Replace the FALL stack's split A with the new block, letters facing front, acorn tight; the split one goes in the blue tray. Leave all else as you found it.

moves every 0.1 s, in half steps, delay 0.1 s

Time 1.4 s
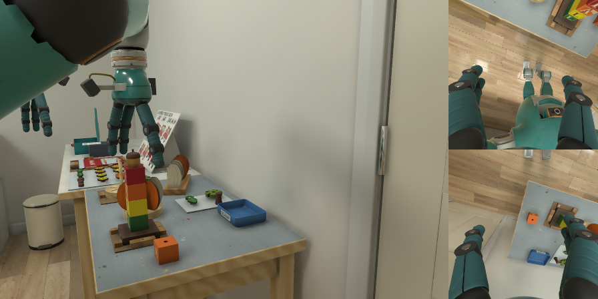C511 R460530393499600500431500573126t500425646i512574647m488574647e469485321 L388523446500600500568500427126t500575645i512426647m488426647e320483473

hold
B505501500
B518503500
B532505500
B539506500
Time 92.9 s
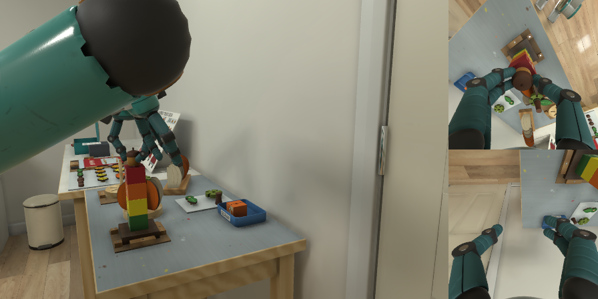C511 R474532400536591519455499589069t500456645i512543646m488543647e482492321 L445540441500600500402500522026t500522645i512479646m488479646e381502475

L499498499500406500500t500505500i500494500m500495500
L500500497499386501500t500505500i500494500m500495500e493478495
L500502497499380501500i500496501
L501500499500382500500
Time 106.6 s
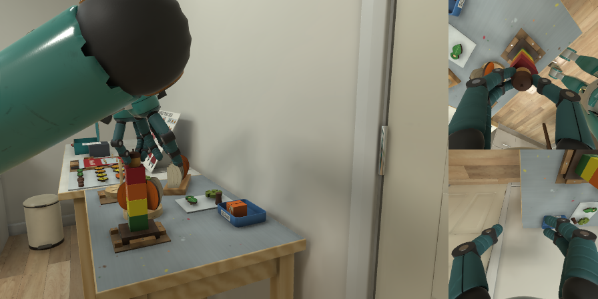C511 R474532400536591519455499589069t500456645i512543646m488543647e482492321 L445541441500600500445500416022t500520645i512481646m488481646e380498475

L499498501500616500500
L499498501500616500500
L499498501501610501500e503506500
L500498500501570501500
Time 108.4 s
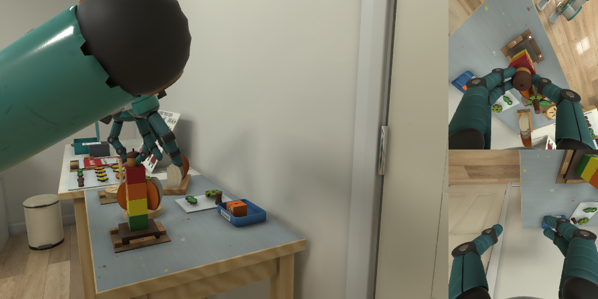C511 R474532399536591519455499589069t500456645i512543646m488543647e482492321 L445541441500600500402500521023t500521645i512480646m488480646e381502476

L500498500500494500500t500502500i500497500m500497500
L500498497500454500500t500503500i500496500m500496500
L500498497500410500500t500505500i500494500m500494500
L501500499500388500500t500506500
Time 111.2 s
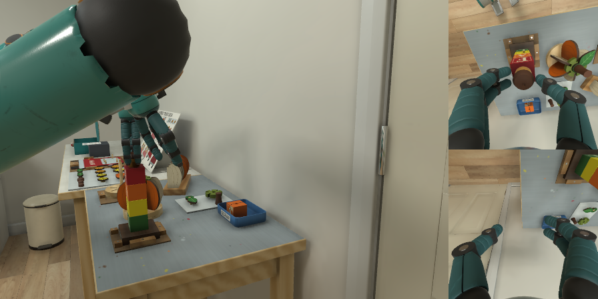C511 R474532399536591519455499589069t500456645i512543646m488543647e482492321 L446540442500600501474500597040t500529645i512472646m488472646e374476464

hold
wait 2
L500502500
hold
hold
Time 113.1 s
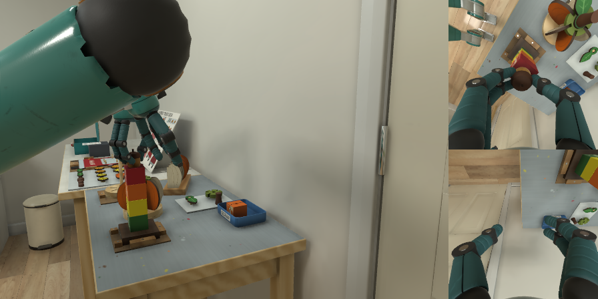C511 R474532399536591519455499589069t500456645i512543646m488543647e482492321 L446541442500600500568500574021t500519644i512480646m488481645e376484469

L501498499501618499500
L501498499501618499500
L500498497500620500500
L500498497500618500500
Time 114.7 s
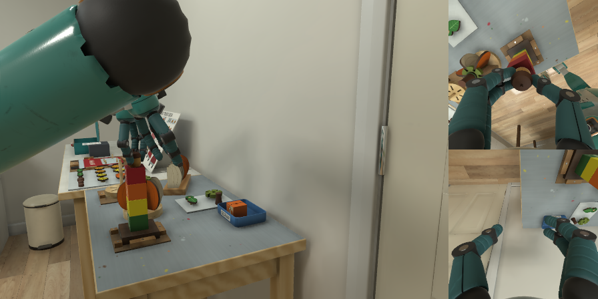C511 R474532400536591519455499589069t500456645i512543646m488543647e482492321 L446541441500600500478500403021t500519644i512480646m488481645e380497475

L499498499499524501500
Li500524490
hold
hold
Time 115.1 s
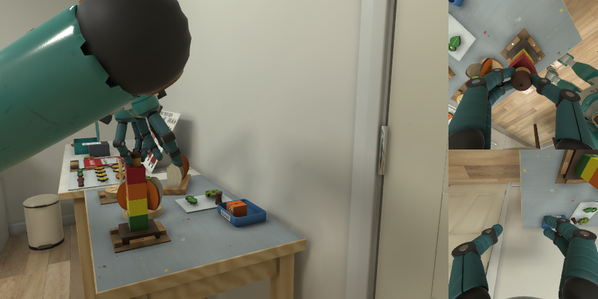C511 R474532400536591519455499589069t500456645i512543646m488543647e482491321 L446541441500600500465500406021t500519644i512480646m488481645e380497474

hold
hold
L499496499
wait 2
L500496497499498499500t500486495i500513496m500511497
L500496497499494499500t500499500i500501500m500501500
Lt500501500i500499500m500499500
Lt500502500i500497500m500497500
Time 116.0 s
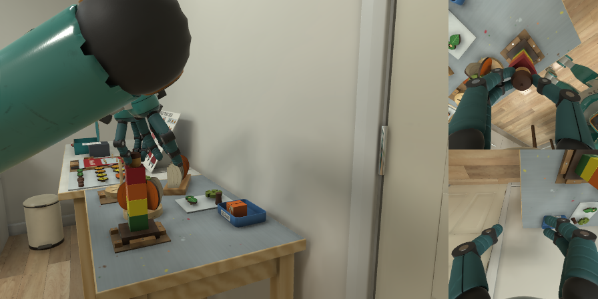C511 R474532399536591519455499589069t500456645i512543646m488543647e482491321 L446541441500600500468500405025t500521645i512479646m488480646e380497475

Lt500503499i500497499m500496499
L500496503t500508500i500492500m500492500
L500480503500504500500t500518500i500485500m500483500
L500462500500508500500t500514501m500484501
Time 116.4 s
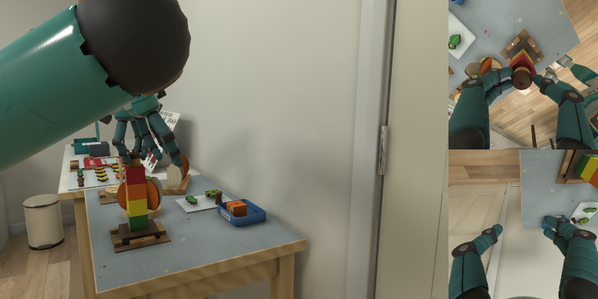C511 R474532399536591519455499589069t500456645i512543646m488543647e482491321 L446540441500600499467499406036t500527645i512473646m488474646e379497475

L500444497m500490500
L496436501501500501500m500497500e495456477
L481444509501494501500e478452488
L464458520500486500500e461464508
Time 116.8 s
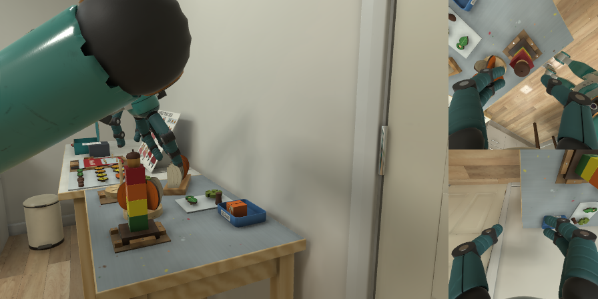C511 R474533399536591519455499589069t500456645i512543646m488543647e482492321 L445528441500600500465500406060t500539646i512462646m488461646e379491471

L443478530500478500500
L429490538500474500500
L420498540500470500500
L419498542500468500500
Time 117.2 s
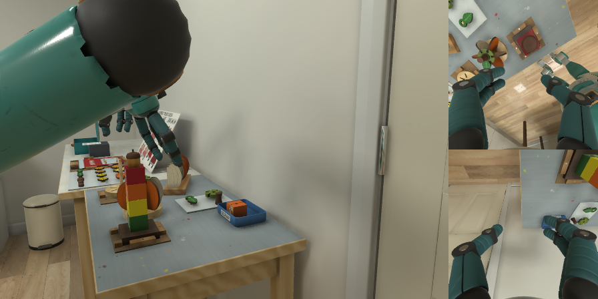C511 R474532400536591519455499589069t500456645i512543646m488543647e482492321 L432523448500600500481500402060t500539646i512462646m488461646e368486477

L422498539499470501500
L429498535499474501500e428498525
L445498529499480501500
L464498520500486500500
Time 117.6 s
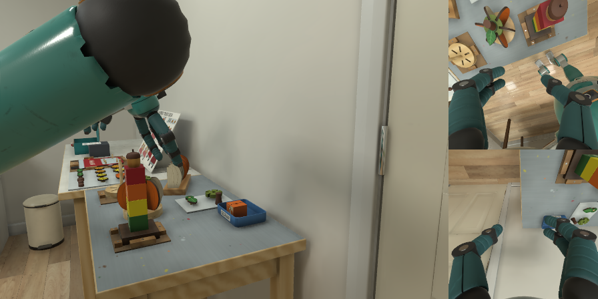C511 R474532400536591519455499589069t500456645i512543646m488543647e482492321 L415523457501600499504499400060t500539646i512462646m488461646e348486486

L484498509501492501500
hold
L500500500
hold
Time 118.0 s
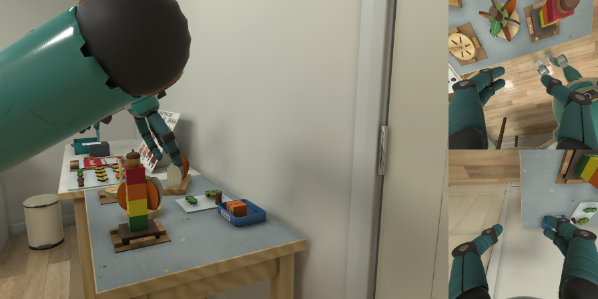C511 R474532399536591519455499589069t500456645i512543646m488543647e482492321 L413523458500600500507500400060t500539646i512462646m488461646e346486486

hold
hold
hold
hold
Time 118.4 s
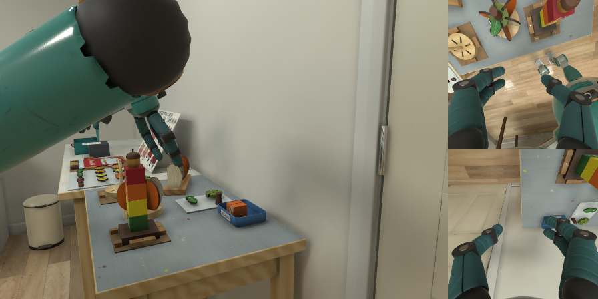C511 R474532399536591519455499589069t500456645i512543646m488543647e482492321 L412523458500600500507500400060t500539646i512462646m488461646e346486486

hold
hold
hold
hold
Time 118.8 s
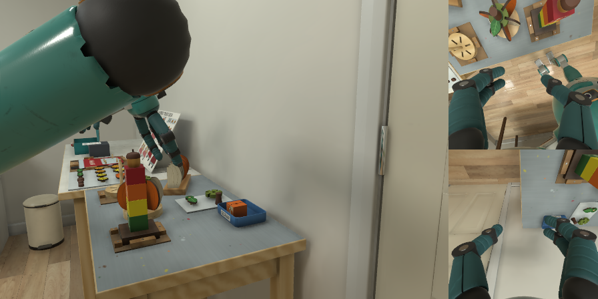C511 R474532399536591519455499589069t500456645i512543646m488543647e482492321 L412523458500600500507500400060t500539646i512462646m488461646e346486486

done
